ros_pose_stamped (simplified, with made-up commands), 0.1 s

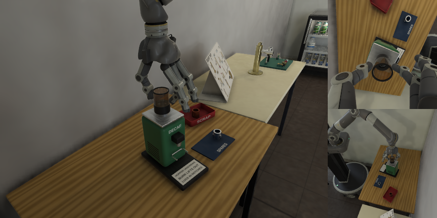R 667 -227 252, 0 0 -100, -99 12 0, 52, tips 0 -39 176, 30 94 176, 0 37 178, -30 94 176. Camera 420 292 544, 36 -78 -51, -92 -39 -6
pose: {position: {x: 0.6669, y: -0.2266, z: 0.2523}, orientation: {x: 0.665, y: -0.747, z: 0.001, w: 0.001}}
gripper: {position: 0.0521}
thumb: {thumb_x: 0.0000, thumb_y: -0.0388, thumb_z: 0.1758}
index: {index_x: 0.0303, index_y: 0.0944, index_z: 0.1762}
middle: {middle_x: 0.0000, middle_y: 0.0366, middle_z: 0.1780}
ring: {ring_x: -0.0303, ring_y: 0.0944, ring_z: 0.1762}

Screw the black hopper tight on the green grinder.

pose: {position: {x: 0.6665, y: -0.2257, z: 0.2541}, orientation: {x: 0.665, y: -0.747, z: 0.001, w: 0.001}}
gripper: {position: 0.0562}
thumb: {thumb_x: 0.0000, thumb_y: -0.0418, thumb_z: 0.1758}
index: {index_x: 0.0303, index_y: 0.1144, index_z: 0.1652}
middle: {middle_x: 0.0000, middle_y: 0.0396, middle_z: 0.1780}
ring: {ring_x: -0.0303, ring_y: 0.1144, ring_z: 0.1652}
